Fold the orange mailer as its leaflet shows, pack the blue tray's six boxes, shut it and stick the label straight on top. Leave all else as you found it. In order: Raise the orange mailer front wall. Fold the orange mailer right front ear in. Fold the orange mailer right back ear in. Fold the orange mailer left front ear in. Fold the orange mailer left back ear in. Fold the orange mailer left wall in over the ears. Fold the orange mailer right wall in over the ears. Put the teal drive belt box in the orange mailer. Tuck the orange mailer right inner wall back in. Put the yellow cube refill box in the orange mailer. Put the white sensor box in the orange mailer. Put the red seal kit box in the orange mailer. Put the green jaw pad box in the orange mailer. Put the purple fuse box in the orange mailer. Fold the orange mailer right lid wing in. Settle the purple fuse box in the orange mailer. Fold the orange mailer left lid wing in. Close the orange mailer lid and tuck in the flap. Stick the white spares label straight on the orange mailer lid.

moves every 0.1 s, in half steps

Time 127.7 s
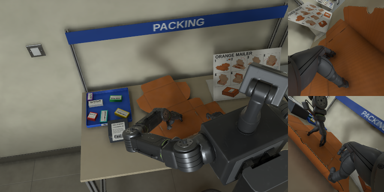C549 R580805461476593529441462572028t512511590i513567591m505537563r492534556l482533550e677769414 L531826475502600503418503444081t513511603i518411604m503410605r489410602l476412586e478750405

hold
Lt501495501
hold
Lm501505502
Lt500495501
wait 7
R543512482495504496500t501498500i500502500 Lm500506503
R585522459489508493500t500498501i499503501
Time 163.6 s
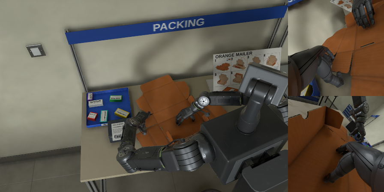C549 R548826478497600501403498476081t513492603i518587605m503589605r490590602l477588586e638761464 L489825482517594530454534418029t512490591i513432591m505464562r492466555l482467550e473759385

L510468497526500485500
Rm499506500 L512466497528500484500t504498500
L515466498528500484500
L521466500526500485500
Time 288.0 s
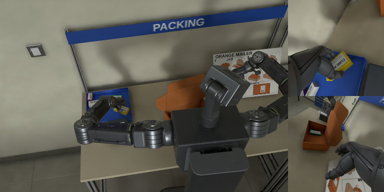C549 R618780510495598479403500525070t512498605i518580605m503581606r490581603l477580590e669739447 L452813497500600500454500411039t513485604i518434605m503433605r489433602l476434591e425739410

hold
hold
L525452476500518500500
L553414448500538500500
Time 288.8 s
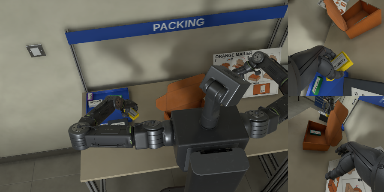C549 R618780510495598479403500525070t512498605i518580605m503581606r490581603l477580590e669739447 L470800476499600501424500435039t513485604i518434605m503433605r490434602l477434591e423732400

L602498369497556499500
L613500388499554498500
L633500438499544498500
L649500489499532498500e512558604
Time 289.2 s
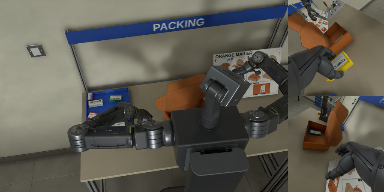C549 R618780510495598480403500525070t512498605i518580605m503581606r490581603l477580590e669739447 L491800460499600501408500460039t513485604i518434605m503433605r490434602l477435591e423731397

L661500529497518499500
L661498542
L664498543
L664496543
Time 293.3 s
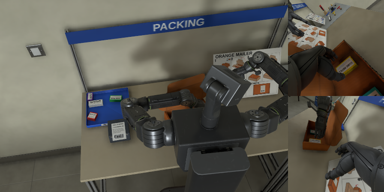C549 R619780511494598479403500525070t512498605i518580605m503581606r490581603l477580590e669739447 L564806480501600501406501465050t512492605i518429605m503430605r490429602l477427591e468762458

L353468454
L341490449
L338498449e369448387
L338500449e380436373
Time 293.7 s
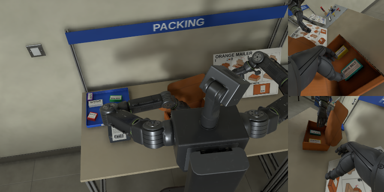C549 R618780510495598479403500525070t512498605i518580605m503581606r490581603l477580590e669739447 L538802472501600501406501465050t512492605i518429605m503430605r490429602l477427591e444755442

L338500449
L338502449
L338502449
L338500449
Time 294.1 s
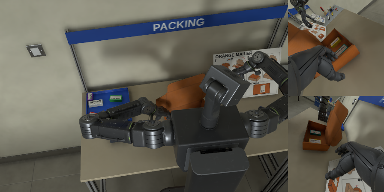C549 R618780510494598479403500525070t512498605i518580605m503581606r490581603l477580590e669739447 L509802463501600501406501466050t512492605i518429605m503430605r490429602l477427591e427742416

L340500457
L348500494499492503500
L360500538499482503500
L379500587498464501500
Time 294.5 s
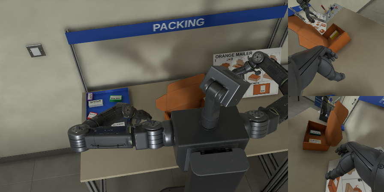C549 R618780510495598479403500525070t512498605i518580605m503581606r490581603l477580590e669739447 L483802461500600501408501462050t512492605i518429605m503430605r490429602l477427591e423731397

L395502617498448501500
L394508624500436500500
L385514616501430502500
L373520604501430502500
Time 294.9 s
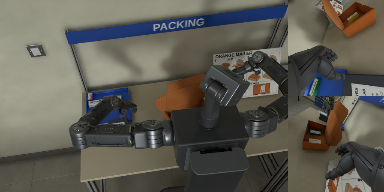C549 R618780511495598479403500525070t512498605i518580605m503581606r490581603l477580590e669739447 L464803482501600499426500433050t512492605i518429605m503430605r490429602l477427591e423734402

L366522597501430502500
L364524593502430503500
L363524594502428503500e512522556
L363526594502428503500e517522564
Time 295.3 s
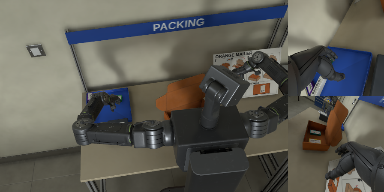C549 R618780510495598480403500525070t512498605i518580605m503581606r490581603l477580590e669739447 L440808499501600499460499408050t512492605i518429605m503430605r490429602l477427591e425738410

L364524596502428503500e524526576
L364524593502430503500e533532592
L371522589502434503500
L411514561502454503500
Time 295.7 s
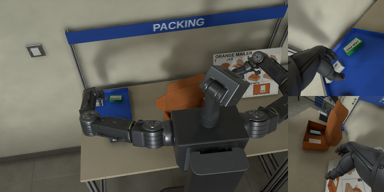C549 R618780511495598480403500525070t512498605i518580605m503581606r490581603l477580590e669739447 L417812516502600499501499400050t512492605i518429605m503430605r490429602l477427591e430743425

L455506531502474503500
hold
L496498498
hold
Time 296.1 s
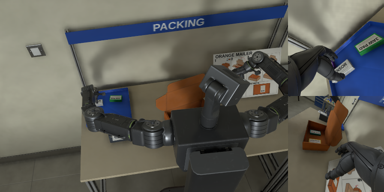C549 R618780510495598479403500525070t512498605i518580605m503581606r490581603l477580590e669739447 L411813520501600500512500401050t512492605i518429605m503430605r490429602l477427591e433745430

L499504498t500497500i500503500m500502500r500502500l500502500
L501526497501496502500t500496500i500502500m500501500
L499546494500494500500t501491500i500504500m500502500
L500558493t500499500i500501500m500501500
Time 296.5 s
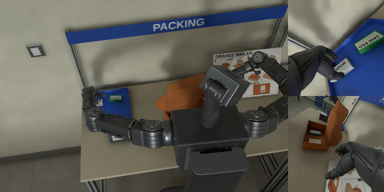C549 R618780511495598479403500525070t512498605i518580605m503581606r490581603l477580590e669739447 L411817520500600500514500401044t513488605i518432605m503431605r490431602l477429591e433746430

L500552496
L501534497
hold
hold
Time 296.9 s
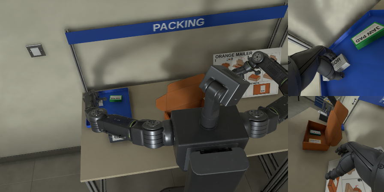C549 R618780510495598479403500525070t512498605i518580605m503581606r490581603l477580590e669739447 L410824520500600500515500401045t513489605i518432605m503432605r490431602l477430591e436750432

Lt500498500i500502500m500503500r500503500l500503500
Lt500497500m500501500
Lt500491499i500505500m500502500
L502500499500500500500t501486498i500508499m500504500
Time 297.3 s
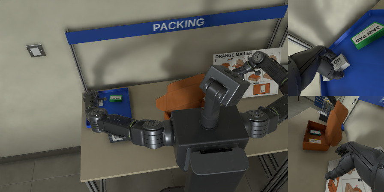C549 R618780510495598479403500525070t512498605i518580605m503581606r490581603l477580590e669739447 L410824520500600500515500401039t513485604i518435605m503433605r490433602l477431591e436750432

Lt501489498r500503500l500504501
Lt501489498i499507499m500505499r499507500l500508501
Lt500492498m500503499
L501502497t500493499m500504499r500501500l500505500
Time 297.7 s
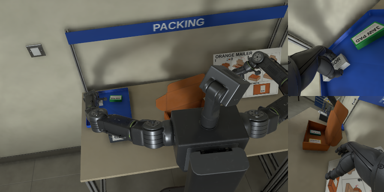C549 R618780510495598479403500525070t512498605i518580605m503581606r490581603l477580590e669739447 L410824520500600500515500401031t513481604i517437605m503437605r489438602l477438592e436751432

Lt500488497i500509498r501501500l500498500
Lt500486497l500498500
Lm500504500
L500500500
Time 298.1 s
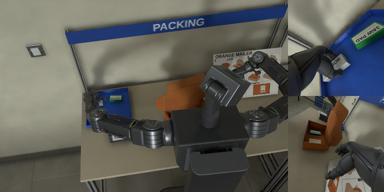C549 R618780510495598479403500525070t512498605i518580605m503581606r490581603l477580590e669739447 L410824520500600500515500401031t513481604i517438605m503437605r490437602l477437592e436751432

Ll500499500
hold
hold
L502502499
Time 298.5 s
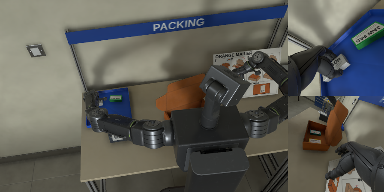C549 R618780510495598479403500525070t512498605i518580605m503581606r490581603l477580590e669739447 L410824520500600500515500401031t513481604i517438605m503438605r490437602l477437592e436751433

hold
L502494499
L501484497
L501462497
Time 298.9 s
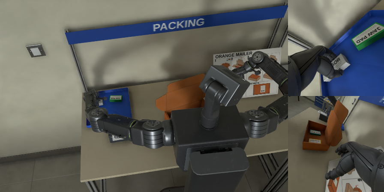C549 R618780511495598479403500525070t512498605i518580605m503581606r490581603l477580590e669739447 L410823520500600500515500401031t513481604i517438605m503438605r490437602l477437592e436750433

L501434497
L501432497
L502454496
hold
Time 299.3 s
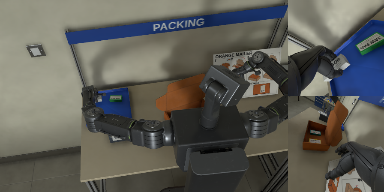C549 R618780510495598479403500525070t512498605i518580605m503581606r490581603l477580590e669739447 L410813520500600500515500401031t513481604i517438605m503438606r490437602l477437592e433745429

L502494499
hold
hold
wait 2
L501496497
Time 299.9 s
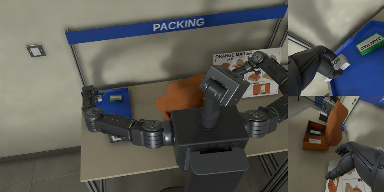C549 R618780510495598479403500525070t512498605i518580605m503581606r490581603l477580590e669739447 L410813520500600500515500401031t513481604i517438605m503438606r490437602l477437592e432745429

hold
hold
L543466475500528500500e480476470
L586436452500558500500t499486497i500508499
L622422431500580500500
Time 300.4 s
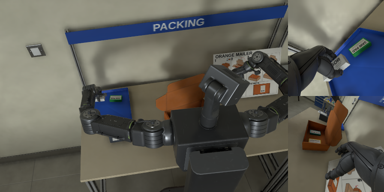C549 R618780511495598479403500525070t512498605i518580605m503581606r490581603l477580590e669739447 L419807516499600500495500400031t512481604i518438605m503438606r490437602l477437592e429741424

L633432422500586500500
L641456420499588498500
L645480420499588498500
L648494420498588497500
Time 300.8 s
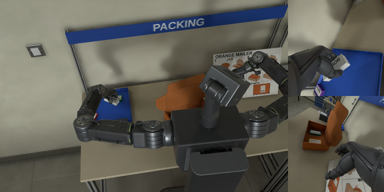C549 R618780510495598479403500525070t512498605i518580605m503581606r490581603l477580590e669739447 L443800502498600501445500416031t512481604i518438605m503437606r490437602l477437592e425737413

L649498418498588497500
L649496418498588497500
L647496414499584498500e501502506
L639498405499564498500e499496498
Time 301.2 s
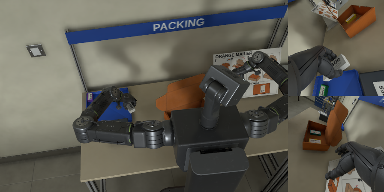C549 R618780510495598479403500525070t512498605i518580605m503581606r490581603l477580590e669739447 L469800488499600501411500454031t512481604i518438605m503437606r490437602l477437592e425737411

L627498393499540498500
L610500375
L600498370498508497500
L614498398
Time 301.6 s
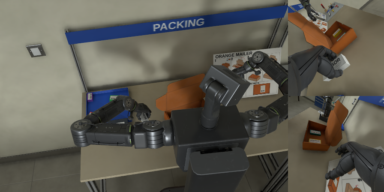C549 R618780510495598479403500525070t512498605i518580605m503581606r490581603l477580590e669739447 L488800467499600501406499465031t512481604i518438605m503437606r490437602l477437592e424735405

L636498444t501486497
L656498490
L661498517e548566638
L663496530e571568653
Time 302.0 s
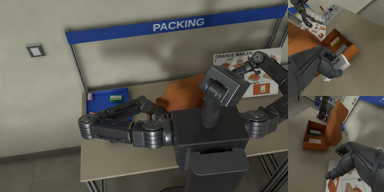C549 R618780511495598479403500525070t512498605i518580605m503581606r490581603l477580590e668739447 L515800465500600499406499465031t512481604i518438605m503437606r490437602l477437592e428743419

L664496531
L664496531
L663500532
L650524531
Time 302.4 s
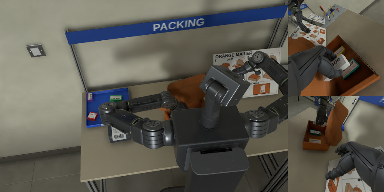C549 R618780510495598479403500525070t512498605i518580605m503581606r490581603l477580590e669739447 L543800471500600499406499465031t512481604i518438605m503437606r490437602l477437592e446754445

L628556525
L582600514
L538628506e547562493
L508612498
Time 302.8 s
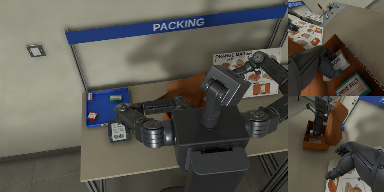C549 R618780511495598479403500525070t512498605i518580605m503581606r490581603l477580590e669739447 L558818474500600499406499465031t512481604i518438605m503437606r490437602l477437592e462766452

L497574495
L495536496
hold
hold
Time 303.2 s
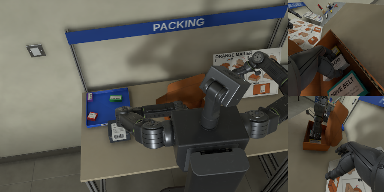C549 R618780510495598480403500525070t512498605i518580605m503581606r490581603l477580590e669739447 L558822474502600501406502465031t512481604i518438605m503438605r490437602l477437592e463769450

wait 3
L496514500
hold
Lt501493499i500504500m500502500
Lt500499500i500500501m500499500r500501500
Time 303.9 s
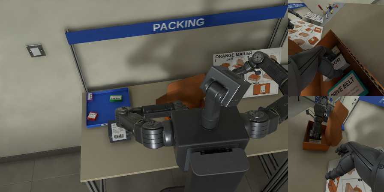C549 R618780510495598479403500525070t512498605i518580605m503581606r490581603l477580590e669739447 L558822474503600501406503465031t512481604i518438605m503438605r490437602l477437592e463769450

Lt500501500i500499500r500499500l500499500
L496512498t499501499i500498499m500497500r500497500l500498500
Lt500501500r500497500l500498500
Li500498500r500499500l500499500
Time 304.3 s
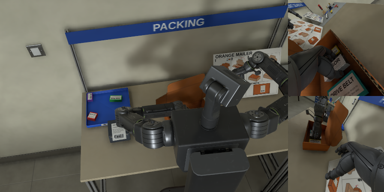C549 R618780510495598479403500525070t512498605i518580605m503581606r490581603l477580590e669739447 L558823474502600501406503465035t512484604i518436605m503438604r490435602l477435592e463769450

Lt500503500i500497500m499494501r500497500l500497500
Lm499493502
Lt500502500m499492502r500498500
Lm500491502
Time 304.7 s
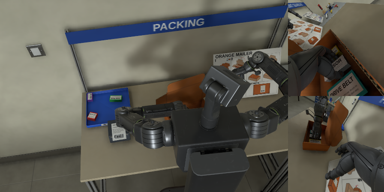C549 R618780510495598479403500525070t512498605i518580605m503581606r490581603l477580590e669739447 L558823474502600501406502465040t512487604i518433605m503436604r490433602l477432592e463769450

Lm500491502
Lm500490502
L498482501
L498428501m500490502
L481388495m500497501
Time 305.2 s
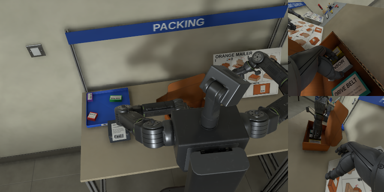C549 R618780511495598479403500525070t512498605i518580605m503581606r490581603l477580590e669739447 L558816475501600500406501465044t512487605i518433605m503426606r490433602l477432592e463767451

L447380485t500501500m500505499
L406410474m500507499
L370448467
L350480465t500502500i500499500m500501500r500499500l500498500
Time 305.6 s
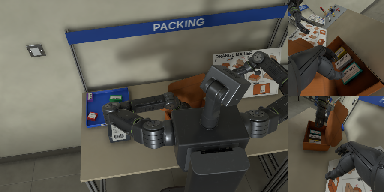C549 R618780510494598479403500525070t512498605i518580605m503581606r490581603l477580590e669739447 L541802470501600501406501465042t512488605i518433605m503433605r490433602l477432592e449757447

L342496463
L341500461t500502500i500498500m500498500r500498500l500497500
L341500461
L341500466t500503500i500498500m500498500r500498500l500498500
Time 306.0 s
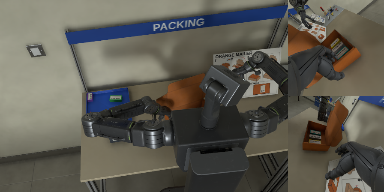C549 R618780510494598479403500525070t512498605i518580605m503581606r490581603l477580590e669739447 L514801464501600500406501465046t512490604i518431605m503431605r490431602l477428592e430746423

L341500470i500498500
L350502502t500503500i500497500m500498500r500497500l500498500
L370500551
L386502594499492503500t500503500i500497500m500497500r500497500l500498500
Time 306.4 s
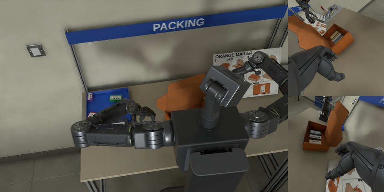C549 R618780510495598480403500525070t512498605i518580605m503581606r490581603l477580590e669739447 L489801467501600500406501465051t512493605i518429605m503429605r490428602l476426592e424736405

L394504613501478502500
L385510597501462502500t501503500i500498500m500497500r500498500l500498499
L368514568501452502500
L350518541501448502500t500502500i500498500m500497500r500498500l500498499
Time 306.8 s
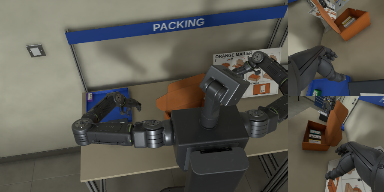C549 R618780511495598479403500525070t512498605i518580605m503581606r490581603l477580590e669739447 L468804484501600499416500446057t513495605i518426605m503426605r490426602l477426592e424737407

L341520526501446502500t500502500
L339524522501446502500t500503500i500497500m501498500r500497500l500495498
L339524522501446502500t500502500
L340524524501446502500t500503500i500497500m500498500r500497500l499495498
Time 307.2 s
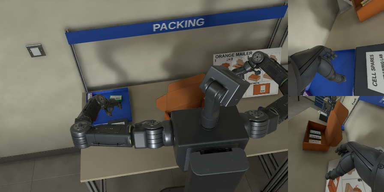C549 R618780510495598479403500525070t512498605i518580605m503581606r490581603l477580590e669739447 L440808488501600500438500422062t513498605i518423605m504424605r490423602l478425591e424735404

L341524521501446502500t500502500e501502513
L341524521500446504500t500503500i500498500m500497500r500498500l499495498
L341522521500446504500
L370518516500456504500t500501500
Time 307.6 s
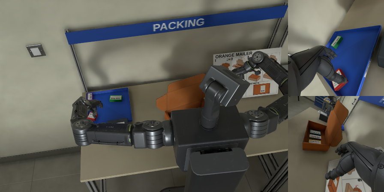C549 R618780510495598479403500525070t512498605i518580605m503581606r490581603l477580590e669739447 L413812493501600500466500406068t513501605i518421605m504421605r490421602l477422591e424737407

L422510509501472502500
hold
hold
hold
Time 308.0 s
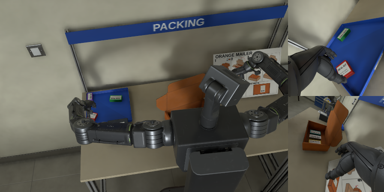C549 R618780510495598479403500525070t512498605i518580605m503581606r490581603l477580590e669739447 L406813494501600500474500404068t512501605i518421605m504421605r490421602l477422590e425739410

hold
L499524498t500499500m500501500l500498499
L499548498
L500562500
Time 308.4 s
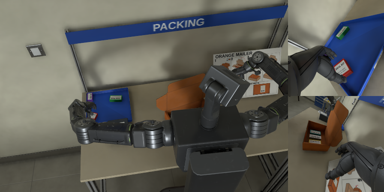C549 R618780510495598479403500525070t512498605i518580605m503581606r490581603l477580590e669739447 L406818494501600500474500404067t513500605i518421605m504421605r490421602l478422591e425741411

L499554498
L501534497
hold
hold
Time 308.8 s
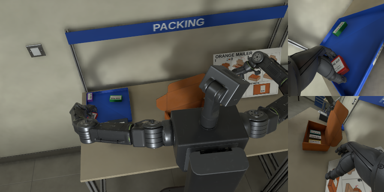C549 R618780510495598479403500525070t512498605i518580605m503581606r490581603l477580590e669739447 L406824494501600500474500404066t513500605i518421605m504421605r490421602l478422591e427745414

Lt500498500i500503500m500503500r500502500l499500500
Lt500496500m500501500r500503500
Lt500491501i500505501m500502500
Lt500499500i500501500
Lt500499500i500503500m500503500r500502500l500501500
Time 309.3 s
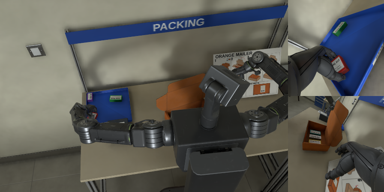C549 R618780510495598479403500525070t512498605i518580605m503581606r490581603l477580590e669739447 L406824494500600500474500404058t513495605i518425606m504424605r490423602l477424591e427745414

Li500500499m500501500r500503500
L502500499t500493500i500503500m500502500
Lt500501500i500501500m500501500
Lt500496500i500504500m500503500r500503500l499499499
